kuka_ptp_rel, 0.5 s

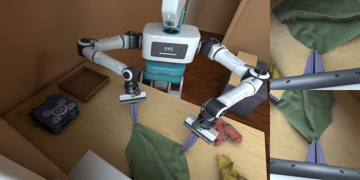R joints 103 44 -103 114 -103 66 -129, 510 -134 52, 39 16 -91, 38 -93 0, 2. L joints 89 35 -90 85 -95 69 -167, 594 132 17, 27 -21 -94, -61 -79 0, 2. Torso joints 208. Base. Camera 906 -59 690, -69 -13 -71, -18 98 0

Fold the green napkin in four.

R: PTP_REL {A1 2.24, A2 0.29, A3 -0.06, A4 0.56, A5 2.17, A6 0.53, A7 -0.76}
R: GRIP(3.7)
L: PTP_REL {A1 2.90, A2 0.56, A3 0.92, A4 2.10, A5 1.31, A6 3.42, A7 2.38}
L: GRIP(2.8)
SET_torso({t1 1.0})
